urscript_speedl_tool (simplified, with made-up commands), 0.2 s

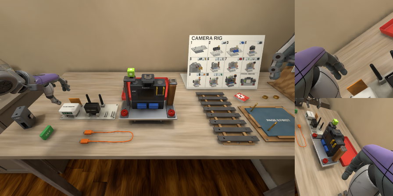R 272 119 199, 0 100 0, -64 0 76, 22, tips 15 21 124, 15 72 125, 6 43 74, -10 40 66. L -351 318 396, 0 98 21, -1 21 -98, 56, tips 15 -14 125, 23 -86 126, 6 -84 125, -10 -40 66. Base. Head 0 40. Camera 439, 0 64 77, 100 0 0

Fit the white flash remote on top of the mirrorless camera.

right: speedl(in_tool([0.000, 0.000, 0.000, 0.00, 0.00, 0.00]), a=5)
right: rq_move(197)
right: set_thumb([0.000, 0.000, 0.000])
right: set_index([0.000, 0.000, 0.000])
right: set_middle([0.000, 0.000, 0.000])
right: set_ring([0.000, 0.000, 0.000])
left: speedl(in_tool([0.000, 0.012, 0.086, 0.01, 0.00, -0.01]), a=5)
left: rq_move(84)
left: set_thumb([0.002, 0.033, -0.001])
left: set_index([0.005, -0.003, 0.000])
left: set_middle([-0.001, -0.014, 0.000])
left: set_ring([0.000, 0.002, 0.005])
set_base([0.000, 0.000, 0.00])
set_head([0.00, 0.00])
